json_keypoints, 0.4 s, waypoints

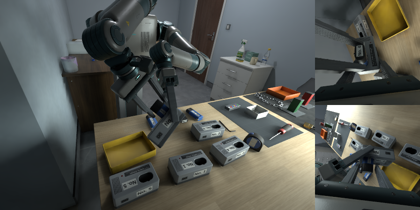R 717 -185 998, -3 58 -81, 21 -79 -57, 58. L 753 -143 953, 65 -15 -74, -69 29 -66, 75. Camera 1075 -406 1258, -73 45 -52, 49 87 6
{"right": {"points": [721.2, -254.8, 1095.2, 709.0, -154.0, 1020.2, 725.8, -216.0, 975.2]}, "left": {"points": [674.9, -125.4, 1042.3, 720.7, -129.3, 921.7, 785.9, -157.2, 984.7]}}

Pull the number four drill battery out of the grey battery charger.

{"right": {"points": [720.3, -254.6, 1094.8, 712.5, -169.5, 1008.4, 720.7, -199.9, 986.3]}, "left": {"points": [674.1, -124.9, 1043.6, 723.8, -130.9, 926.6, 781.7, -155.5, 983.0]}}
